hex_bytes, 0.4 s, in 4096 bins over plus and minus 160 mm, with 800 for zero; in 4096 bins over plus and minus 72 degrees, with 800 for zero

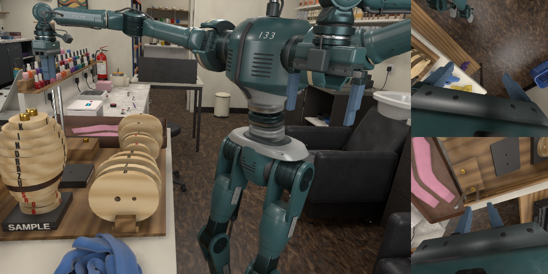R -549 189 1086, -1 100 -1, 3 -1 -100, 34. L 223 133 555, 0 100 0, 66 0 -75, 110. Base. Camera 1324, 2 34 94, 100 -6 0

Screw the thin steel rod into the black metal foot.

83F7C19E8800800800B00800800800800800800000800800800
